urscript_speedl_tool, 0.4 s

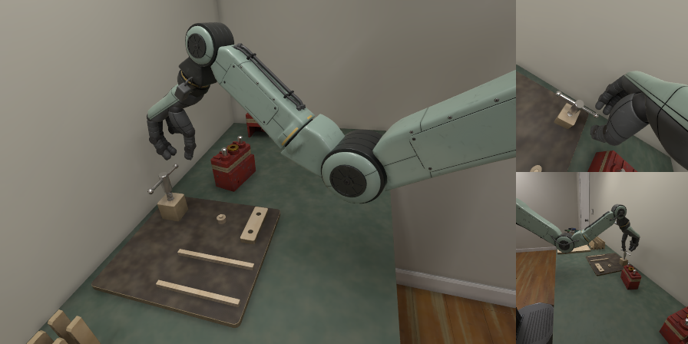R -218 312 599, 0 100 0, -93 0 37, 33, tips 19 30 149, 31 82 150, 8 82 150, -13 48 79. Base. Camera 1302, -5 54 84, 100 9 0

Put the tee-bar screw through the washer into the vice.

speedl(in_tool([0.098, 0.043, 0.005, 0.03, 0.00, -0.12]), a=5)
rq_move(193)
set_thumb([0.000, -0.001, 0.000])
set_index([0.000, -0.002, 0.000])
set_middle([0.000, -0.008, 0.000])
set_ring([0.000, 0.000, 0.000])
set_base([0.000, 0.000, 0.000])
